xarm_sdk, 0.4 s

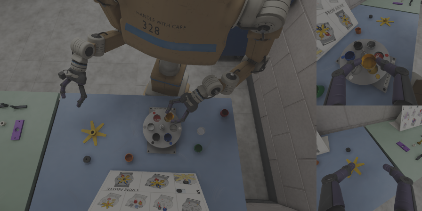R 384 -356 991, 77 -16 -62, -20 -98 0, 69, tips 0 -43 146, 0 42 147. L 298 88 918, 56 -55 -62, -70 -71 0, 33, tips 0 24 146, 0 -26 146. Base. Camera 519 98 1630, -33 -11 -94, -30 95 0
right.set_servo_cartesian([383.7, -356.0, 991.2, 179.6, -51.8, -11.5])
right.set_gripper_position(463)
right.move_thumb(0.0, -43.2, 145.9)
right.move_index(0.0, 42.1, 146.9)
left.set_servo_cartesian([297.8, 88.2, 917.8, -179.6, -52.0, -44.9])
left.set_gripper_position(223)
left.move_thumb(0.0, 24.0, 145.7)
left.move_index(0.0, -25.6, 146.4)
base.move(0.0, 0.0, 0.0)

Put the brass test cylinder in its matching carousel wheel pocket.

right.set_servo_cartesian([383.9, -355.9, 991.2, 179.6, -51.9, -11.5])
right.set_gripper_position(467)
right.move_thumb(0.0, -44.1, 145.8)
right.move_index(0.0, 42.9, 146.8)
left.set_servo_cartesian([289.9, 80.4, 882.7, -179.7, -52.1, -47.0])
left.set_gripper_position(123)
left.move_thumb(0.0, 10.6, 141.6)
left.move_index(0.0, -5.5, 140.4)
